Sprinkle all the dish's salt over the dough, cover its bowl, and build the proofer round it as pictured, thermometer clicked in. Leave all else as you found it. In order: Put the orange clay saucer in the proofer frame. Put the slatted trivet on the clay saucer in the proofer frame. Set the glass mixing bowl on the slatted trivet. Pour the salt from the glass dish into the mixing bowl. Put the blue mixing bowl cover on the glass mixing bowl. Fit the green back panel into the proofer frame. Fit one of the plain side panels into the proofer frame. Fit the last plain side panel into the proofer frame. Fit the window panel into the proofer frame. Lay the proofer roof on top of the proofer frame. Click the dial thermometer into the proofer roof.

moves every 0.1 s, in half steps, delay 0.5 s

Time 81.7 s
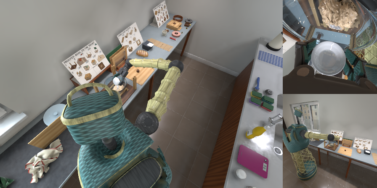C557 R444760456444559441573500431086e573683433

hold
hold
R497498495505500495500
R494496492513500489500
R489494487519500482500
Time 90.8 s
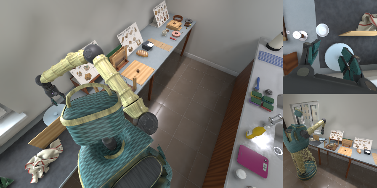C557 R328745382514598483424500435067e424633403

hold
hold
hold
hold
R490518506501500502500
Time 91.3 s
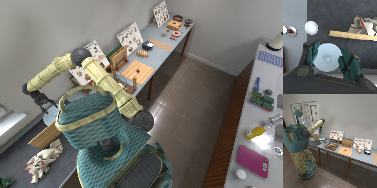C557 R320745370516598485429500429067e416633399

R479540512503500503500
R465562519507500506500
R457576525508500508500e465550492
R455586527508500508500e463560491
R452590528510500510500e461564489
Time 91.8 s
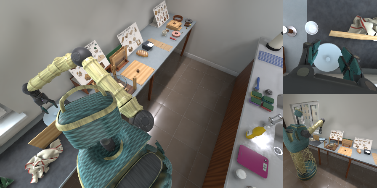C557 R320746370515598485429500429067e416634399

R451590528510500510500
R451590528510500510500
R453586526510500510500
R457580525510500510500
R466560521508500508500e480554489
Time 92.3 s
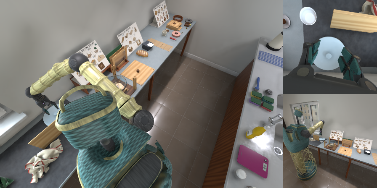C557 R310765376510599490429500429067e406648397

R478540515504500507500e489536495
R488520507503500505500e497516497
hold
hold
R500500500
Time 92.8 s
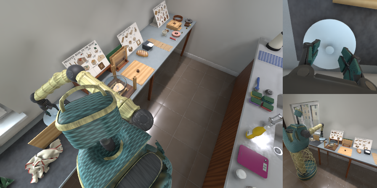C557 R297787383502600498430500429067e397666392

hold
hold
R503516497
R503534495
R503542497
